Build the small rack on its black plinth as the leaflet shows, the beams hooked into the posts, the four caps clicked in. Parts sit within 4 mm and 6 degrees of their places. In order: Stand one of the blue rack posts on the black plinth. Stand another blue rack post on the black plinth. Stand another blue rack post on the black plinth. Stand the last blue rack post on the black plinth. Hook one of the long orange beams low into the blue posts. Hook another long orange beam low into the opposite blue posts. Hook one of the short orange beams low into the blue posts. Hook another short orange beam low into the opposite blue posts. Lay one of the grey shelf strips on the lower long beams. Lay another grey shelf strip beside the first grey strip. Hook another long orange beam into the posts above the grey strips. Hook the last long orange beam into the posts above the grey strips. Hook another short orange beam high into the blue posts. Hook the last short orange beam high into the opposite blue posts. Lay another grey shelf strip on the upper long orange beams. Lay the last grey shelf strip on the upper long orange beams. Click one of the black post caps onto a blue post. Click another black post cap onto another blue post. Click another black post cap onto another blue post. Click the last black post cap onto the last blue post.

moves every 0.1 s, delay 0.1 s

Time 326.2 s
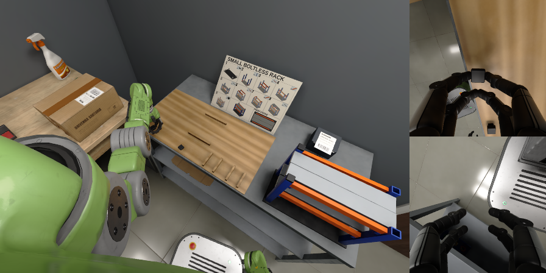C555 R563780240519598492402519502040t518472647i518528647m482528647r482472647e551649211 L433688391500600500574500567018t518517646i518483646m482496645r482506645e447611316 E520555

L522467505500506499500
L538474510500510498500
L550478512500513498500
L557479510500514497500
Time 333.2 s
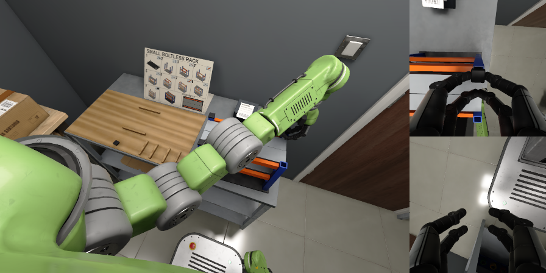C555 R562779240519598492402519502040t518472647i518528647m482528647r482472647e550649211 L577635344500600500595500470018t518517646i518483646m482496645r482506645e516585299 E520555

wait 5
L498499499
hold
hold
L499502500498500500500
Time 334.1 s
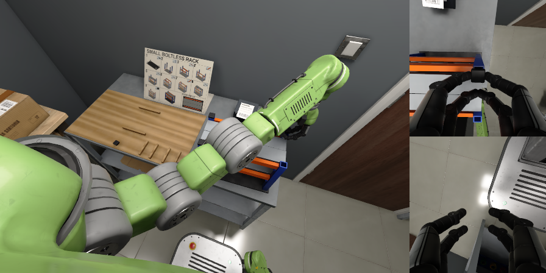C555 R562779240519598492402519502040t518472647i518528647m482528647r482472647e550649211 L577635344500600500595500470018t518517646i518483646m482496645r482506645e515585299 E520555

L500505501496500501500
L499505501497499501500
L499504500
L498504499
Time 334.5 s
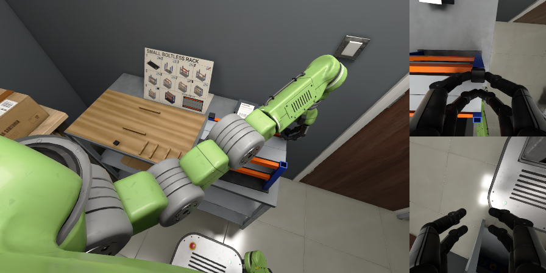C555 R562779240519598492402519502040t518472647i518528647m482528647r482472647e550649211 L577637344498600496596500471018t518517646i518483646m482496645r482506645e517585301 E520555

L498504498
L498505499
L499505500
L498506500
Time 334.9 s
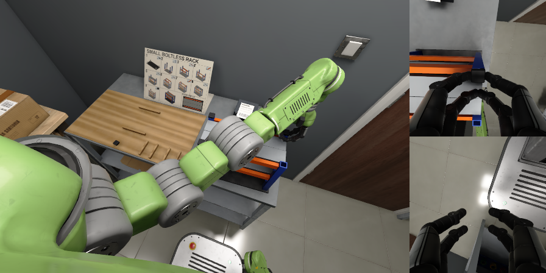C555 R562779240519598492402519502040t518472647i518528647m482528647r482472647e551649211 L577639344499600496596500471018t518517646i518483646m482496645r482506645e517586301 E520555

L498508499499500500500
L498510499
L498512499
hold
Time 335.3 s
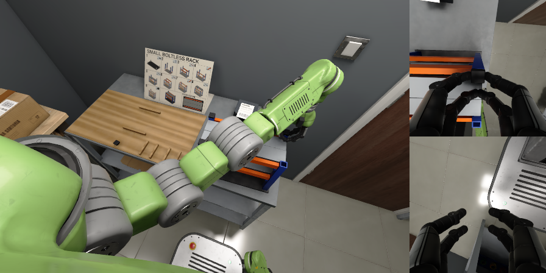C555 R563779240519598492402519502040t518472647i518528647m482528647r482472647e551649212 L578639345500600497596499471018t518517645i518483646m482496645r482506645e517587302 E520555

hold
L498508500
L498505500
L497502499
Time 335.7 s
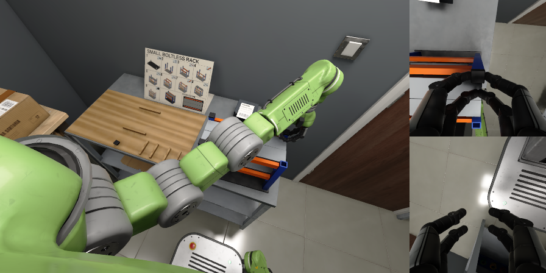C555 R563779240519598492402519502040t518472647i518528647m482528647r482472647e551649212 L578639345499600497596500471018t518517645i518483645m482496645r482506645e517587302 E520555

L498499499
L498497499
L498495499
L498495499
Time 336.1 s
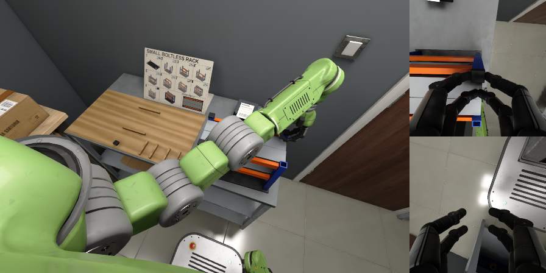C555 R562779240519598492402519502040t518472647i518528647m482528647r482472647e550649211 L577639344498600495596500471018t518517646i518483646m482496645r482506645e516586301 E520555

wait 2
L498497499
L498499499t500480491i500530485m500528483r500473483
Lt500493497i500511496m500510495r500490495
L498499499t500501500i500499500m500499500r500501500
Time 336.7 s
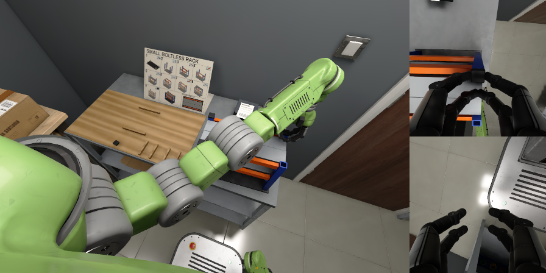C555 R562779240519598492402519502040t518472647i518528647m482528647r482472647e550649211 L577639344499600495596500471019t518518646i518483646m482496646r482506645e516586301 E520555

Lt500501500i500499500r500501500
Lt500501500i500498500m500499500r500501500
Lt500501500i500498500m500499500r500501500
Lt500505500i500495500m500493500r500507500
Lt500509500i500493500m500485500r500515500
Lt500507500i500495500m500484500
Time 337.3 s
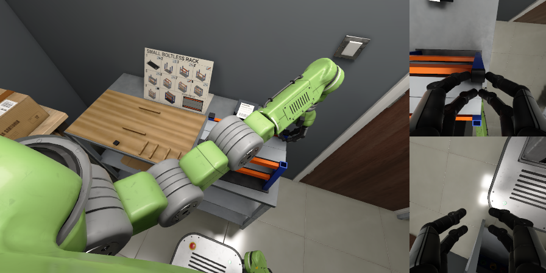C555 R562779240519598492402519502040t518472647i518528647m482528647r482472647e550649211 L577638344499600495596500471028t518522646i518478646m482491646r482511646e516586301 E520555

Lt500503500i500499500m500487500r500511500
L499499500t500498500
L499492500t500497500r500502500
L498485500t500499500
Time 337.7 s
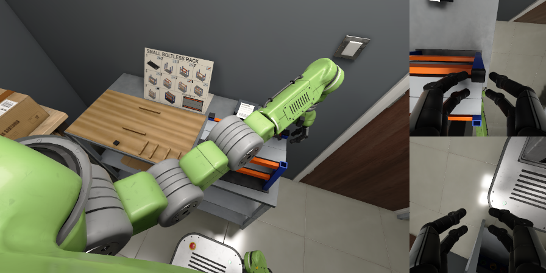C555 R562779240519598492402519502040t518472647i518528647m482528647r482472647e550649211 L577638344499600495596500471035t518527646i518475646m482476646r482524646e517585301 E520555

L495483502t500499500i500503500m500503500r500498500
L491484506500498500500t500494499i500510498m500510498r500490498
L483490516500496500500t500499500i500502500m500501500r500499500
L473498526499493500500t500494499i500508498m500507498r500493498
